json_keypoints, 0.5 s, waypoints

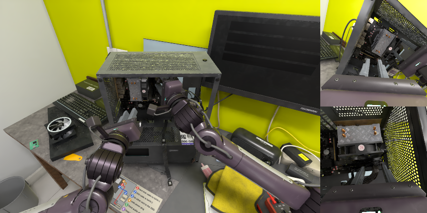R 653 5 408, 91 41 12, -11 -5 99, 51. L 546 103 334, 99 -12 -7, -7 -90 43, 22. Base. Head 0 38. Camera 138 2 681, 79 0 -61, 0 -100 0
{"right": {"points": [544.3, -43.7, 393.3, 656.8, 6.9, 372.5, 649.1, 3.5, 442.8]}, "left": {"points": [427.6, 116.7, 342.4, 544.9, 83.7, 342.7, 548.1, 121.9, 324.7]}, "base": [0.0, 0.0, 0.000], "head": [-0.001, 0.658]}

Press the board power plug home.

{"right": {"points": [581.1, -61.7, 395.9, 682.9, 5.9, 375.9, 677.3, 4.9, 436.6]}, "left": {"points": [429.2, 116.2, 342.1, 546.5, 83.2, 342.2, 549.7, 121.4, 324.2]}, "base": [0.1, -0.1, -0.001]}
